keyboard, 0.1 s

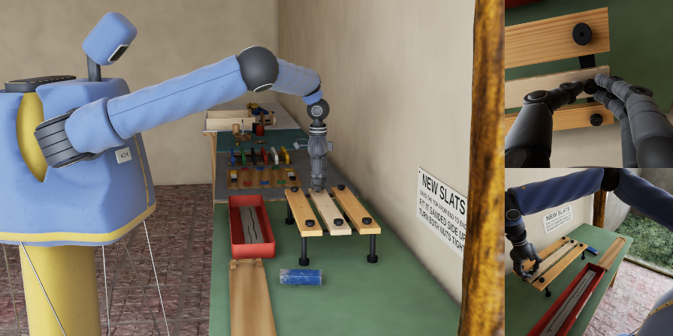R 215 510 1898, 0 100 1, 17 -1 99, 16, tips 0 -19 176, 15 19 178, -15 19 178. Base. Camera 650, -1 23 97, 100 3 0

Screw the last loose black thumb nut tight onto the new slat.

> a1 e9 x15
